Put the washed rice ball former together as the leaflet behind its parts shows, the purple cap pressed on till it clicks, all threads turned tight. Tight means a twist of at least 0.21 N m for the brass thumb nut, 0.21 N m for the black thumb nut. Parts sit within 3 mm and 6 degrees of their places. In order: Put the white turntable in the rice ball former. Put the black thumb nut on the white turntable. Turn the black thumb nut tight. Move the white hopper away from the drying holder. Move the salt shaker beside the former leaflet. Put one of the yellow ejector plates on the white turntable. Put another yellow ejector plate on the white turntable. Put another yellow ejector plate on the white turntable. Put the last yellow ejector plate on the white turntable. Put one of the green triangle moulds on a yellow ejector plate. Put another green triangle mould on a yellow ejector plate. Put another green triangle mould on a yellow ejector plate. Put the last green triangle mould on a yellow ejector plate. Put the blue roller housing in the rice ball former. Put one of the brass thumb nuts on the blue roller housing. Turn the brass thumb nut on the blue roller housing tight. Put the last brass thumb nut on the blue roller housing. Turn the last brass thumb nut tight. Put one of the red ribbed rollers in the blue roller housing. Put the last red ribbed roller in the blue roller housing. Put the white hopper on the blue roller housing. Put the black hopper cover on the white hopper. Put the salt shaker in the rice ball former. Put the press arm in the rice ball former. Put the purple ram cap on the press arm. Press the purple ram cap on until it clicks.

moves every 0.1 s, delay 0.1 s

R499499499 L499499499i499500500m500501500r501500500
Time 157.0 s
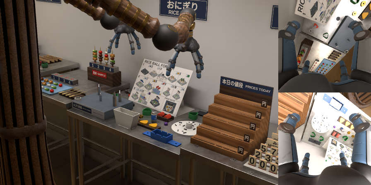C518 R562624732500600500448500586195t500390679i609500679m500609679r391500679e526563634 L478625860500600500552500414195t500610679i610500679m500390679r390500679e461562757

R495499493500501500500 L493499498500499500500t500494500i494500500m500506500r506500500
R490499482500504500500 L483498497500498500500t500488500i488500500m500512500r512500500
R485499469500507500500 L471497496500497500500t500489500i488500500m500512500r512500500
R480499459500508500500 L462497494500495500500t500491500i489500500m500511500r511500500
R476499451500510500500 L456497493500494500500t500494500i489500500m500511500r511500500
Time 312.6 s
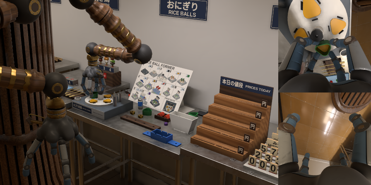C518 R436652533500600500592500539195t500390679i609500679m500609679r391500679e344546501 L430687818499600499480499402056t500537679i538500679m500461679r464500680e505607748

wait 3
L499494501t500505500i505500500m500496500r492500500
L500487500t500511500i511500500m500490499r487500499e504495503
L506480498500501499500t500511500e509492500
L514474496500503499500m500493500e513490494
L526470493500505500500e520487483
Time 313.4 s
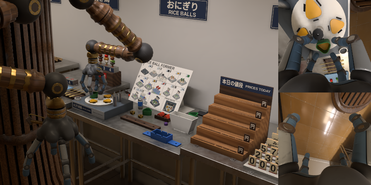C518 R436652533500600500592500539195t500390679i609500679m500609679r391500679e344546501 L431681818500600499480499402073t500547679i547500679m500453679r454500679e507605749

L539468489500506500500e525484473
L547469486500508500500e527483466
L551472484499508500500e526481462
L554479483499508500500e523481459
L556488484499509499500e520483456
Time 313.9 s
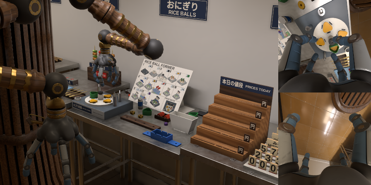C518 R436652533499600500592500539195t500390679i609500679m500609679r391500679e344546501 L450666812499600500469500405079t500549679i549500679m500451679r451500679e520596733

L557500484499509499500e514487455
L556510483500509500500e510487455
L553521484500509500500
L551529485500508499500
L547535487500508499500
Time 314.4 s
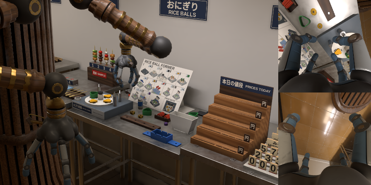C518 R436652533500600500592500539195t500390679i609500679m500609679r391500679e344546501 L485666801499600500452499412079t500549679i549500679m500451679r451500679e527589708

L544539487500508499500e495503476
L540538489500507499500e495503482
L535535490500506499500e494505487
L527531492500505499500e494506491
L520528494500503499500e494507495
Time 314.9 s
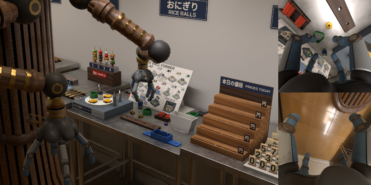C518 R436652533500600500592500539195t500390679i609500679m500609679r391500679e344546501 L509687794499600500440499420079t500549679i549500679m500451679r451500679e524591695

L511522497500502499500e495506498
L505516500
L502510501
L500505501
hold
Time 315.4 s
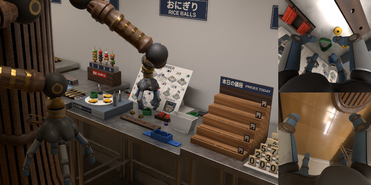C518 R436652533500600500592500539195t500390679i609500679m500609679r391500679e343546501 L515698792500600500437500422079t500549679i549500679m500451679r451500679e522595695

hold
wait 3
L499501501
hold
L499500501
hold
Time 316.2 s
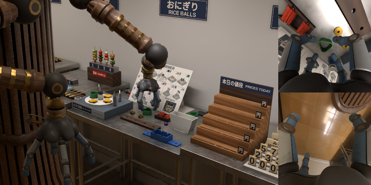C518 R436652533500600500592500539195t500390679i609500679m500609679r391500679e344546501 L515698792500600500437500422079t500549679i549500679m500451679r451500679e522595695

L499500501
L499501501t500498500i498500500m500503500r502500500
L499506502t500496500i495500500m500505500r504500500
L499511503t500496500m500505500r504500500
L499512502t500496500i495500500m500505500r504500500
L499510501t500496500i495500500m500505500r504500500
L500508501501500500500t500496500i495500500m500505500r504500500
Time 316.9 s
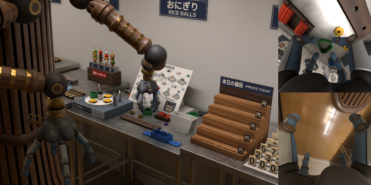C518 R436652533500600500592500539195t500390679i609500679m500609679r391500679e344546501 L515702793500600500437500422069t500545678i545500679m500456679r455500679e521597696

L500505501t500496500i495500500m500505500r504500500
L500502501500500500500t500496500i495500500m500505500r504500500
L499500501t500496500i495500500m500505500r504500500
Lt500496500i495500500m500505500r504500500
Lt500496500i495500500m500505500r504500500
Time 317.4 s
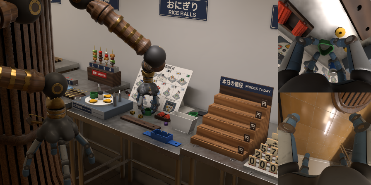C518 R436652533500600500592500539195t500390679i609500679m500609679r391500679e344546501 L515705793500600500437500422056t500539678i538500679m500463679r461500679e520598696

Lt500496500i495500500m500505500r504500500
Lt500496500i495500500m500506500r505500500
Lt500501500i499500500m500501500r501500500
Lt500498499i495500498m500505498r505500498
Lt500494497i490500495m500509495r510500495
L499495501t500492496i487500494m500512494r513500494
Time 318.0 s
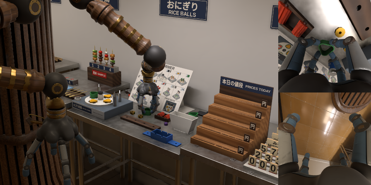C518 R436652533500600500592500539195t500390679i609500679m500609679r391500679e344546501 L515704793500600500437500422048t500535679i533500679m500468680r464500679e520598696

L499487501i488500495r512500495e506493498
L497477501t500493497e508489496
L492469501500499500500e508488495
L481460502500496500500e508487496
L471454503499494500500e509486499
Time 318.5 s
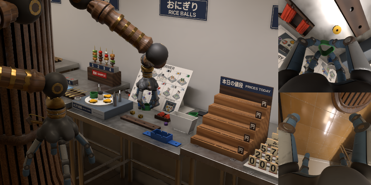C518 R436652533500600500592500539195t500390679i609500679m500609679r391500679e344546501 L513695793500600501438501422044t500534678i532500678m500469678r465500678e522594694

L463453503499494500500e509487503
L458454503499493501500e509489508
L454457504499492501500e508492513
L451460505500492500500e506496519
L447467505500491500500e503500525
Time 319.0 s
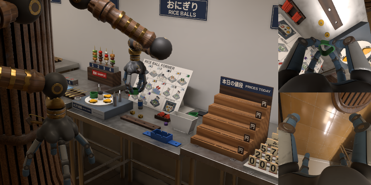C518 R436652533500600500592500539195t500390679i609500679m500609679r391500679e344546501 L493669794500600501448500414044t500534678i532500678m500469678r465500678e527588697

L443475505499491501500e500505531
L439487505499491501500e495512537
L437500505499491500500e490518539
L439513505500491500500e484521538
L442523505500492501500m499510496e480523534
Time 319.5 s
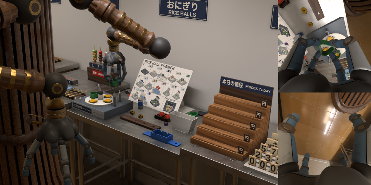C518 R436652533500600500592500539195t500390679i609500679m500609679r391500679e344546501 L461658796500600500464501407044t500534678i532500678m500469678r465500678e525592715

L449528504500492501500e479522529
L456530503500493500500e480520524
L467530502500495500500e483516516
L477528501500496501500e487512508
L487523501e493507502
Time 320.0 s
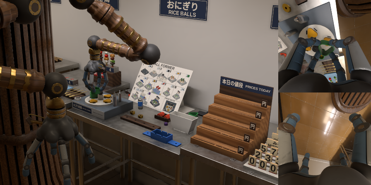C518 R436652533500600500592500539195t500390679i609500679m500609679r391500679e344546501 L435674798501600500477500403044t500534678i532500678m500469678r465500678e514604732

L495518501
L499511501
L499505501
hold
hold
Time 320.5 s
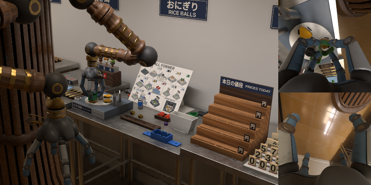C518 R436652533500600500592500539195t500390679i609500679m500609679r391500679e344546501 L432682798500600500478500402044t500534678i532500678m500469678r465500678e512606732

L500500500
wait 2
L499500501
hold
L500501501
L501502500500499500500
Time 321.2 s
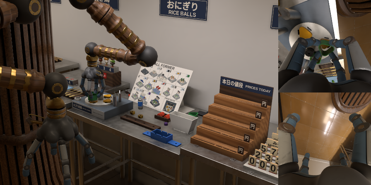C518 R436652533500600500592500539195t500390679i609500679m500609679r391500679e344546501 L432682798500600500478500402044t500534678i532500678m500469678r465500678e512606732

L502502500
L502502500
L501503501
L500504501t500494498i489501495m499509496
L499505501
